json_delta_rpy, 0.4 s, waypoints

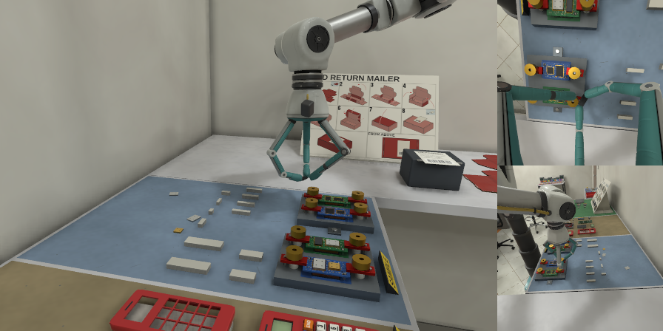R 332 -336 47, -6 8 -100, 89 -44 -9, 21, tips 0 -15 165, 15 7 167, -17 8 167. Base. Camera 308 315 298, 21 -93 -30, -97 -22 2

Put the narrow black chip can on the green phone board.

{"arm": {"position": {"x": -54.1, "y": -22.4, "z": -27.7}, "rotation": {"roll": 3.2, "pitch": -0.4, "yaw": 24.9}, "grip": 0.03, "thumb": {"thumb_x": 0.0, "thumb_y": 0.0, "thumb_z": 0.1}, "index": {"index_x": -4.5, "index_y": 0.1, "index_z": -1.5}, "middle": {"middle_x": 4.5, "middle_y": -0.2, "middle_z": -1.9}}, "base": {"forward": 0.6, "left": 0.6, "turn_left": 0.0}}
